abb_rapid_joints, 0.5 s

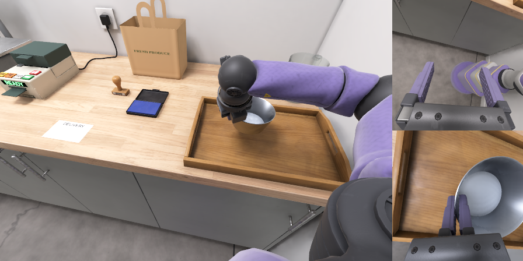R joints 77 78 -74 122 -121 94 63, 343 -323 97, 28 -38 -88, -39 -89 25, 5. L joints -11 53 63 121 -71 105 -19, 246 304 188, 47 -56 -68, -65 -75 16, 68. Torso joints 395. Camera 104 -45 408, 57 -39 -72, -56 -83 0
T_ROB_R: MoveAbsJ [77.3,77.6,-74.3,122.1,-121.2,94.4,63.0], vmax, fine, tool0;
T_ROB_R: g_MoveTo 4.6;
T_ROB_L: MoveAbsJ [-11.1,53.3,62.7,120.9,-71.5,105.3,-18.8], vmax, fine, tool0;
T_ROB_L: g_MoveTo 68.0;
Set_torso [394.5];

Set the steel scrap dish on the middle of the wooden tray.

T_ROB_R: MoveAbsJ [70.7,84.1,-77.2,119.9,-124.8,88.4,70.6], vmax, fine, tool0;
T_ROB_R: g_MoveTo 0.0;
T_ROB_L: MoveAbsJ [-11.1,53.4,62.5,120.9,-71.5,105.2,-18.8], vmax, fine, tool0;
